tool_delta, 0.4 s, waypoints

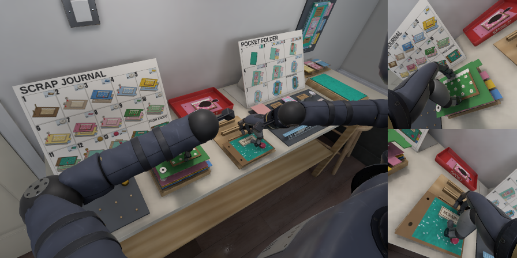R 235 559 541, 0 100 0, -51 0 86, 22, tips 17 21 106, 16 73 108, 7 44 75, -10 41 66, -21 39 59. L -15 495 421, -1 100 1, 59 1 -81, 57, tips 14 -11 125, 24 -81 126, 7 -85 125, -10 -43 56, -22 -41 51. Base. Camera 598, 4 69 72, 100 -6 0

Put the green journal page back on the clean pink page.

R500500500500500500501t500500500i500500500m500500499r500500500l500500499 L498501508500500500486t503470494i498515498m499515497r500500500l500500500 B500500500
